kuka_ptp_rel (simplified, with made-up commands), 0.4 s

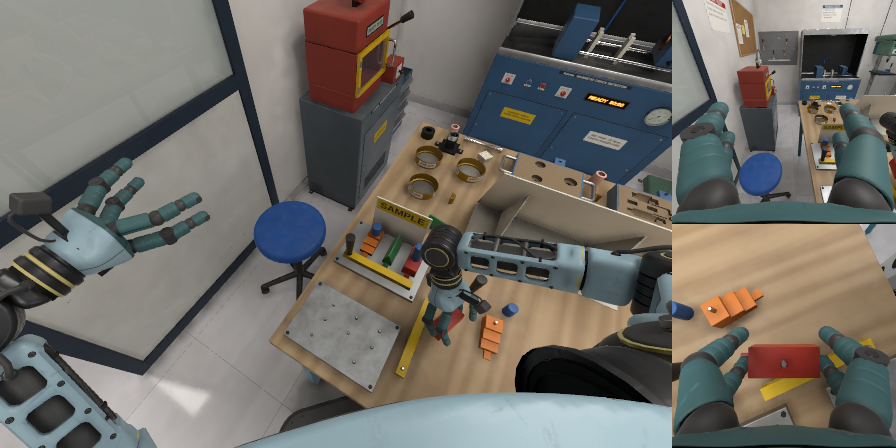R joints 26 63 -66 109 65 -94 -67, 247 -326 92, -46 -18 -87, -38 93 0, 72, tips 19 -44 131, 19 44 131, -19 46 131, -19 -46 131. L joints -5 -8 20 143 -116 78 -134, 448 157 450, 73 -68 -7, -68 -73 -2, 112, tips 19 66 131, 19 -66 131, -19 -66 131, -19 66 131. Torso joints 908. Base. Camera 124 -19 749, 57 -14 -81, -24 -97 0

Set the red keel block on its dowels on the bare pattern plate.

R: PTP_REL {A1 -1.69, A2 -0.23, A3 3.62, A4 -2.11, A5 6.54, A6 2.81, A7 11.53}
R: GRIP(72.4)
R: SET_middle({middle_x 0.0, middle_y -1.1, middle_z -0.2})
R: SET_ring({ring_x 0.0, ring_y 1.1, ring_z -0.2})
